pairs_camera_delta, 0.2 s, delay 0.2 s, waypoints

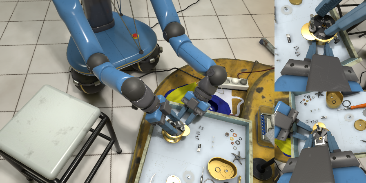R 134 122 799, 66 58 47, -28 78 -56, 42. L 174 123 861, -51 81 29, -69 -58 42, 27. Camera 989, 0 -58 -81

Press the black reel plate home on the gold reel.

R: position x=-1 y=-3 z=-2 rotation rx=+0.0 ry=-0.4 rz=+0.2 grip=+1 | L: position x=+3 y=-4 z=-1 rotation rx=-0.1 ry=-0.2 rz=-0.1 grip=+4
